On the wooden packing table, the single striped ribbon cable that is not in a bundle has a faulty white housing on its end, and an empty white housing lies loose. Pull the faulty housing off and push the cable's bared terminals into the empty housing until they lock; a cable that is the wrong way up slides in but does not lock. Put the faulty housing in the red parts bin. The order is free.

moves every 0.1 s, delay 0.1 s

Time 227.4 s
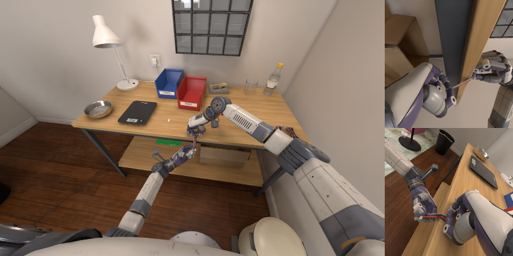C545 R505628367498600496402499518000t517541605i520550606m506545563r490543556l478542551e583585307 L506640355585448493472467410000t521461607i519448608m506455563r490457556l478458551e442638258 E508546

L500524492
L500525491
L500527491
L500528490
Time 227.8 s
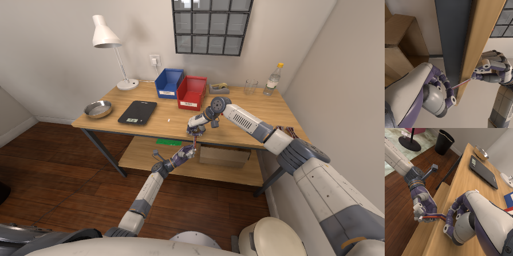C545 R505628367498600496402499518000t517541605i520550606m506545563r490543556l478542551e583585307 L506640355585448492472467410000t521461607i519448608m506455563r490457556l478458551e442638258 E508546

L500529490t501478482i505521482
L500530489
hold
hold
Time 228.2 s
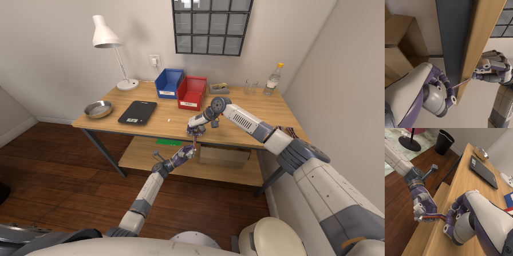C545 R505628367498600496402499518000t517541605i520550606m506545563r490543556l478542551e583585307 L506640355585447492472468410000t521460607i519448608m506455563r490457556l478458551e443638259 E508546

L500530489495500500500e507501490
L500531489495500498500e512501489
L500531489494500497500e514501489
L500531489494499498500e514501489
